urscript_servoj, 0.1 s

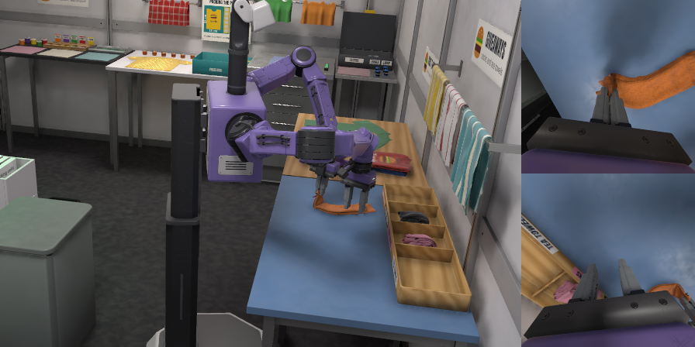R joints 125 61 52 124 -54 -90 33, 415 -233 948, 0 -1 -100, -77 64 0, 38. L joints 120 20 45 117 -55 -62 -34, 381 89 858, -7 5 -100, 79 -61 -8, 6. Torso joints 744. Base. Camera -108 -1856 1709, 13 92 -37, 99 -11 6
servoj([2.1801, 1.0602, 0.9014, 2.1716, -0.9345, -1.5738, 0.5832]) # right
rq_move(152) # right
servoj([2.0939, 0.3520, 0.7771, 2.0457, -0.9547, -1.0745, -0.5908]) # left
rq_move(239) # left
set_torso([0.744])
set_base([0.000, 0.000, 0.0000])

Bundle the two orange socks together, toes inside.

servoj([2.0711, 0.2979, 0.8002, 1.9342, -0.8226, -1.1425, -0.5817]) # left
rq_move(240) # left
set_base([0.000, 0.000, 0.0004])
